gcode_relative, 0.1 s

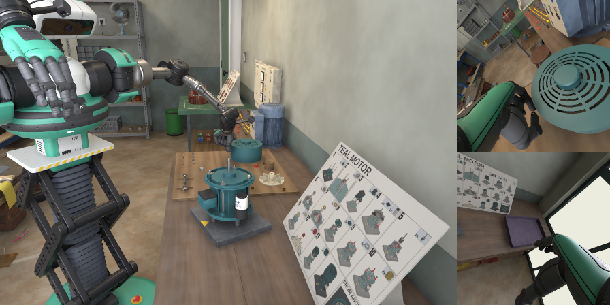R 461 -212 424, 0 0 -100, 100 0 0, 96, tips 15 -12 123, 21 106 124, 4 106 125, -13 107 122, -28 104 102. L 244 588 48, 0 0 -100, 77 -64 0, 1, tips 18 -34 106, 19 -56 108, 7 -44 64, -10 -41 58, -22 -41 52. Base. Camera 1041 -469 539, -56 75 -35, 80 60 0

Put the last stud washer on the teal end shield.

T2 G91 G1 X10.5 Y-10.8 Z4.8 A0.0 B0.0 C-2.5 S0.0
